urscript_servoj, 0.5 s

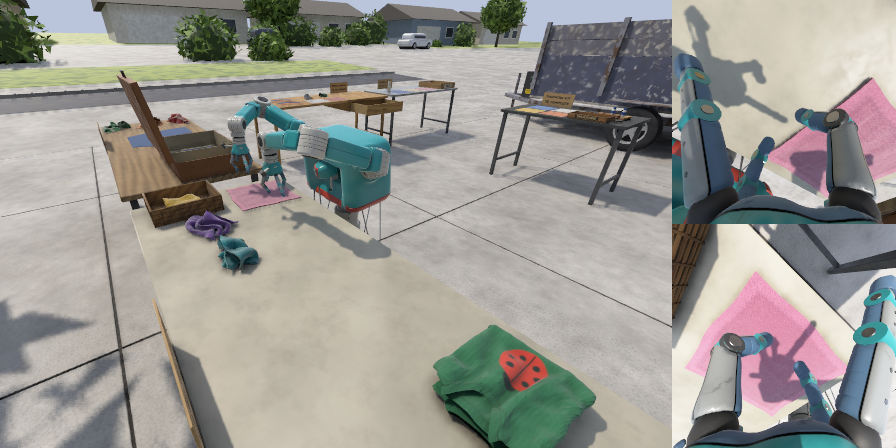R joints 116 91 -101 121 -70 80 53, 397 -343 112, 3 0 -100, -100 8 -3, 37, tips 0 -25 123, 96 0 108, 0 25 123, -96 0 108. L joints 117 30 -85 98 -66 80 84, 380 -11 108, -3 0 -100, 100 -7 -3, 37, tips 0 25 123, 94 0 110, 0 -25 123, -96 0 108. Torso joints 299. Base. Camera 892 1174 640, -50 -72 -49, -82 58 -1
servoj([2.0273, 1.5905, -1.7694, 2.1134, -1.2293, 1.4019, 0.9233]) # right
rq_move(181) # right
set_thumb([0.000, -0.025, 0.123]) # right
set_index([0.096, 0.000, 0.108]) # right
set_middle([0.000, 0.025, 0.123]) # right
set_ring([-0.096, 0.000, 0.108]) # right
servoj([2.0427, 0.5315, -1.4806, 1.7065, -1.1476, 1.3945, 1.4739]) # left
rq_move(180) # left
set_thumb([0.000, 0.025, 0.123]) # left
set_index([0.094, 0.000, 0.110]) # left
set_middle([0.000, -0.025, 0.123]) # left
set_ring([-0.096, 0.000, 0.108]) # left
set_torso([0.299])
set_base([0.000, 0.000, 0.0000])

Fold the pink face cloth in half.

servoj([1.9498, 1.6794, -1.7989, 2.2858, -1.3172, 1.3319, 0.9960]) # right
set_ring([-0.097, 0.000, 0.108]) # right
servoj([2.0630, 0.2813, -1.4910, 1.5236, -1.1814, 1.3558, 1.5248]) # left
set_index([0.096, 0.000, 0.108]) # left
set_middle([0.000, -0.026, 0.123]) # left
